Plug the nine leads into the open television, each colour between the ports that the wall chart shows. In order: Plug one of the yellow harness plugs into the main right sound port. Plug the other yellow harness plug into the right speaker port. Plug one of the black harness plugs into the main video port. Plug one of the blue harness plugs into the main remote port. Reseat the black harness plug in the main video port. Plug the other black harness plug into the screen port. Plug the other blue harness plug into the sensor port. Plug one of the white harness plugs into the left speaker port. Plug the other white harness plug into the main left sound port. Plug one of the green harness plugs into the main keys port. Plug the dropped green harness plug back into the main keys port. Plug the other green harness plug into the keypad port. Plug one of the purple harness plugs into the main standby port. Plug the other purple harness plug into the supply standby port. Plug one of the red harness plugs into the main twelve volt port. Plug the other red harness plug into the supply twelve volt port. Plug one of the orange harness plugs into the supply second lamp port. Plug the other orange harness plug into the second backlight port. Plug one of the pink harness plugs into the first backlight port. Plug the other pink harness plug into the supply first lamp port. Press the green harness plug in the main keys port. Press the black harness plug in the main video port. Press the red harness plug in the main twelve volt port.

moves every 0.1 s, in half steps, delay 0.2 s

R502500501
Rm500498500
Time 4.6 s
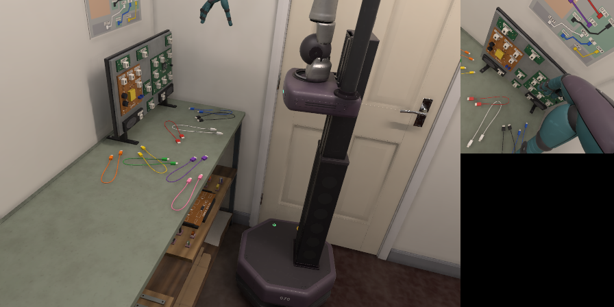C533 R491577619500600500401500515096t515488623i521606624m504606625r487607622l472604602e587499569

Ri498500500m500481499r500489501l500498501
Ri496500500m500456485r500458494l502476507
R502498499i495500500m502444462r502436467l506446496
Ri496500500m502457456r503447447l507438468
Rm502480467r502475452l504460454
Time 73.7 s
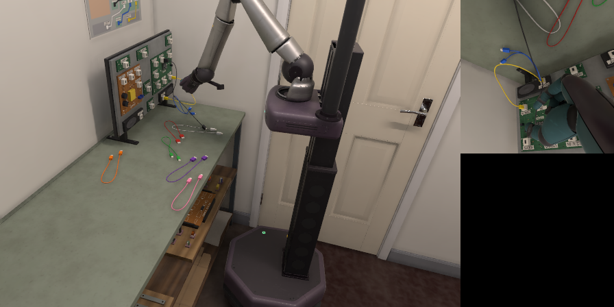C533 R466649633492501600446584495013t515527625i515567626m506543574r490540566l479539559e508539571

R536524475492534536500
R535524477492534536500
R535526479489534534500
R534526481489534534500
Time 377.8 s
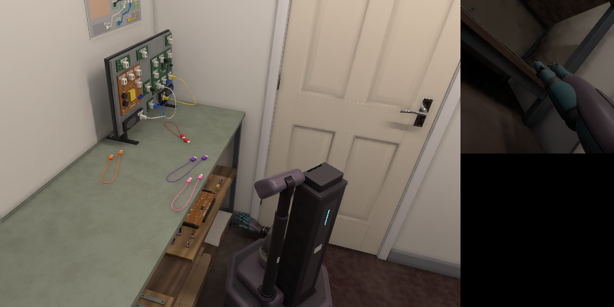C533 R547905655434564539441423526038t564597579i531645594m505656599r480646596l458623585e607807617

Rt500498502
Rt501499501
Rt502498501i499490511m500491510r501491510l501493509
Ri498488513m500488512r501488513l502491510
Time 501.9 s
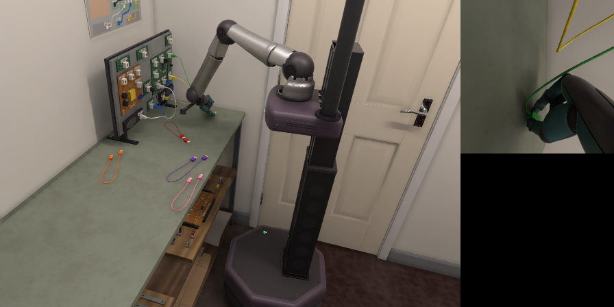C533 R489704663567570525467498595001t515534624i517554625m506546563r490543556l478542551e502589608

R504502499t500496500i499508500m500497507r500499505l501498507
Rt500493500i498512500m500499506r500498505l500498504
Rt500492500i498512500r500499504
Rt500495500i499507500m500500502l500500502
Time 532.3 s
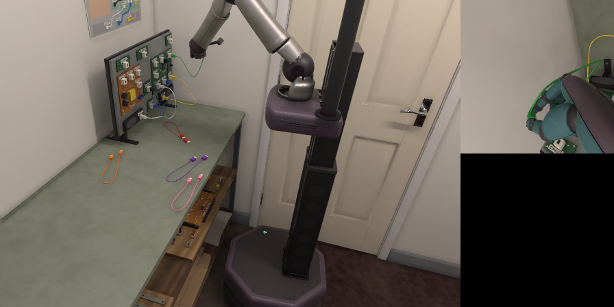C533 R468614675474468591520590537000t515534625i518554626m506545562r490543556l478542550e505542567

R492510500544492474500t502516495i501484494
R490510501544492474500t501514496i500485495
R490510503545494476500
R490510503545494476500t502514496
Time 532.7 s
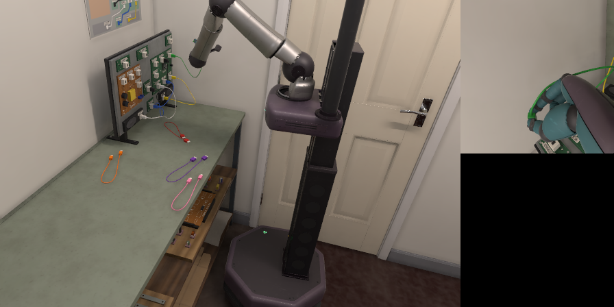C533 R466616675464452580531575559000t514535624i518554626m506545562r490543556l478542550e496554565

R490510503546494478500t503516495i503485494e460592506
R489508503546492478500
R489508505546492478500
R485508506546492480500
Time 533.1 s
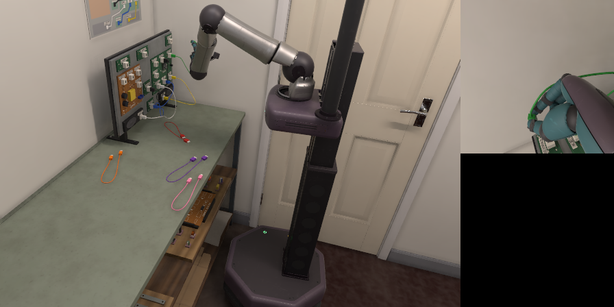C533 R463617675454439565537553576000t513534625i517553626m506545562r490543556l478542550e489568565

R482510510544490481500t503518495i501484494
R479508519540486480500t503516495i501485494
R479506527533482478500
R479504535525482478500
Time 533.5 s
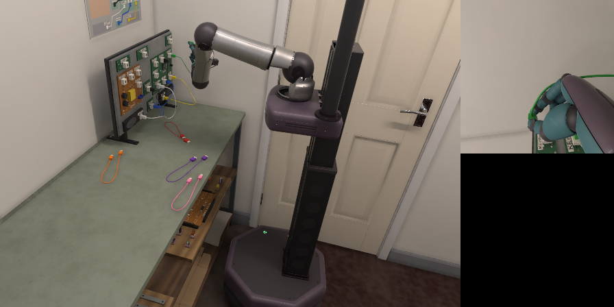C533 R460618676443431546537528588000t513535625i516554626m506545562r490543556l478542550e485584567

R478504540518482478500t504517495i503483494
R474504539513484480500t504516495i503485494
R468506539509484483500t504517495i503483494
R464506532505486488500t504516495i503484494
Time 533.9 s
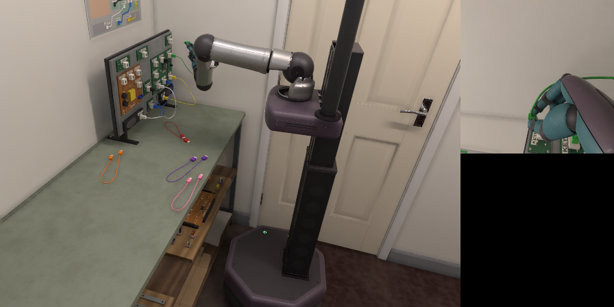C533 R455619681431434531530513594000t513534625i516553626m506545562r490543556l478542550e484594573

R465506523502490493500
R475504514
hold
hold
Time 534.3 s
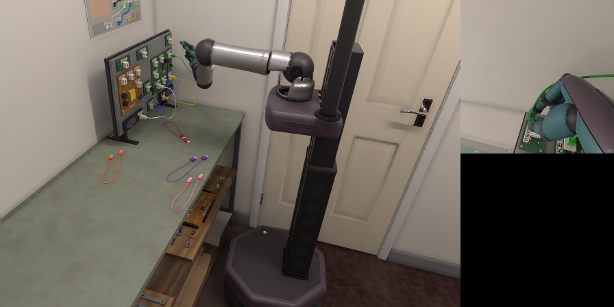C533 R449620686426437525525509596000t513534625i519552626m506545562r490543556l478542550e485598577

hold
hold
R496498499t503515496i499487495
R488500502502500499500t503513497i499489496e503500510
R482502503502502499500t503512497i499490496m500500501l501500501
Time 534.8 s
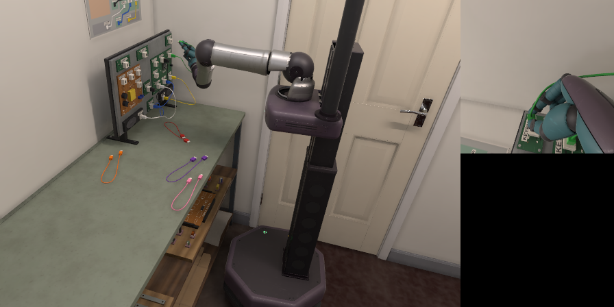C533 R448620686426438525525509596000t512534625i519552626m506545562r490543556l478542550e485598577

R481504506t503511497i501491497m500500502r500500501
R481504506m500500503l501499502
R483502505501502498500t503510497i501491497m500499503r500499502
R488500502t503509498r500499502l500499502
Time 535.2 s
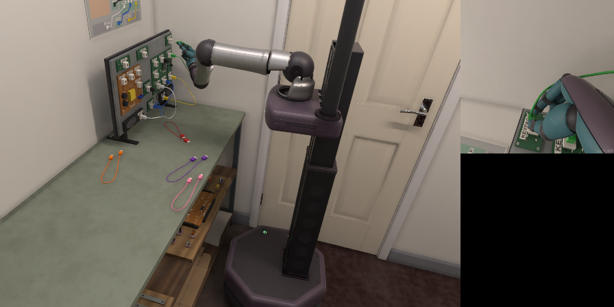C533 R445621687426438525526508596000t512534625i516554626m506545564r490543557l478541551e486599579

Ri502491497m500499502
R500498500r500499502l500500502
Rm500500502
hold
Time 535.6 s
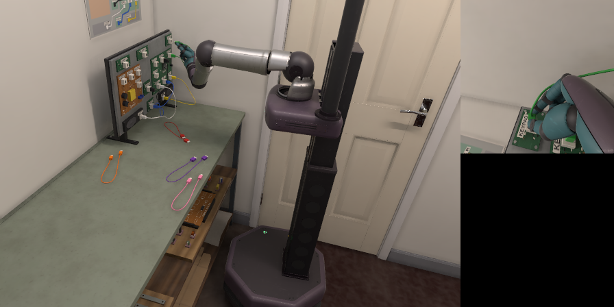C533 R443621687425438525526507596000t513534625i517554626m506544567r490542559l478540553e486600579

R502498499
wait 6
R499498498497498503500t502512497i501488496
R499496498493496506500t503516495i502484494m500500498r499501498l500500499
R498496499492496509500t503517495i502483494m500500497l500501498
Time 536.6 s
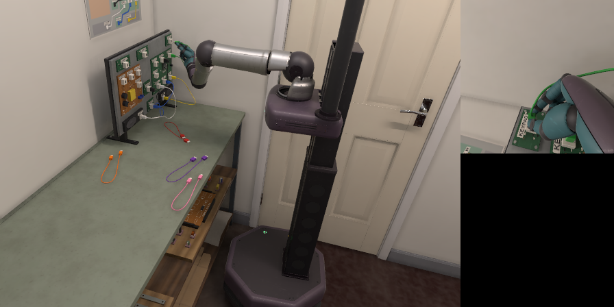C533 R443621687425438525526508596000t513534625i517554626m506544568r490541560l478541554e486600580

R499496498490494509500r500501497
R498496499490494509500m500500497l501501498
R498496499490494509500
Rm500501498r500501498l500500499
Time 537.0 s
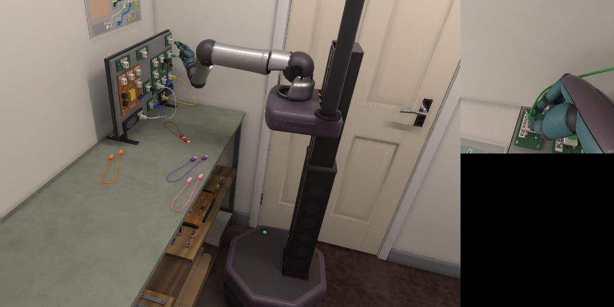C533 R443621687428436526523513596000t513534625i516553626m506544565r490542558l478541553e486598579

hold
hold
hold
hold
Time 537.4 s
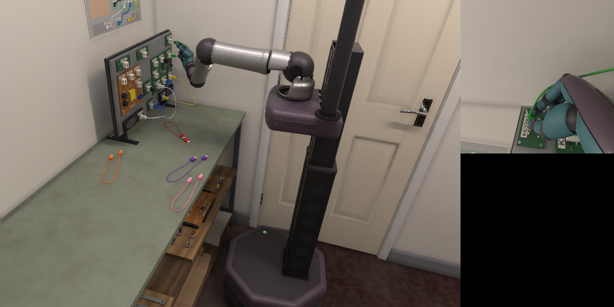C533 R442620687429435527521517596000t513534625i516553626m506545563r490543556l478542551e486597579

R502498501497496505500
R501498504494494508500
R499498504494494508500
R497498503
R494498502
R492498500
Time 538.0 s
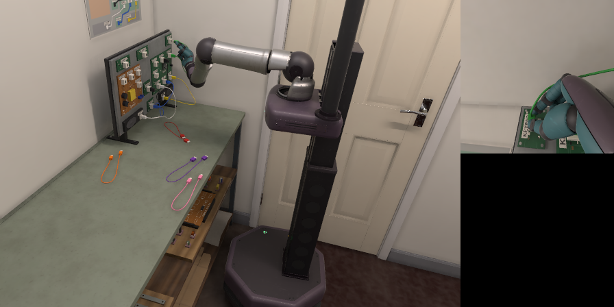C533 R442620688431433527518520596000t513534625i516553626m506545563r490543556l478542551e486597580

R492498500502502499500
R491498498502504499500
R489498499504506499500t504520493i504482493
R487498498t504523492i504479491
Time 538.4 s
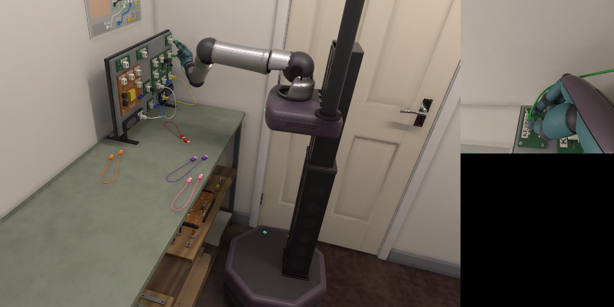C533 R441620688431433527518520596000t513534625i516552626m506545563r490543556l478542551e486598580

R485498498504504499500t504526491i504477490
R483496499502504499500t504529489i505475488
Rt504531487i505472486
R485496498502502499500t504532486i505471485
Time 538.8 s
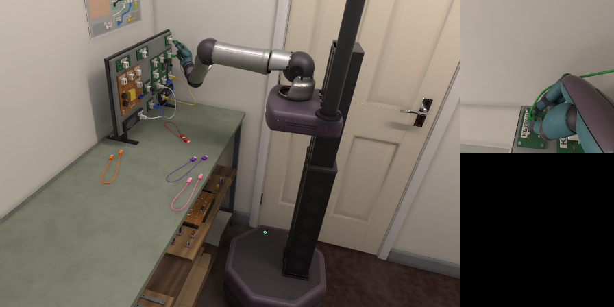C533 R440620688431433528521518596000t514533625i517552626m506545563r490543556l478542551e486599580

hold
hold
hold
R487498500495496506500
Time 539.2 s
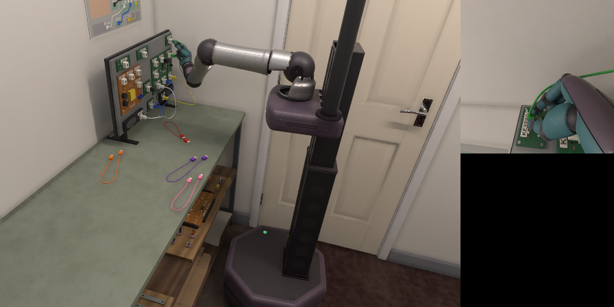C533 R440620688431433528522517596000t514534625i517552626m506545563r490543556l478542551e486599580

R487500500490494509500
R485500498
R485498498
R483498499497498503500
R481496499
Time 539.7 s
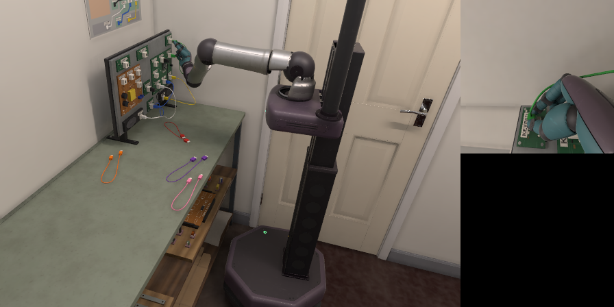C533 R440620688433432529520522596000t514534625i517552626m506545563r490543556l478542551e486598580

hold
R479496498
R479496498501500502500
hold
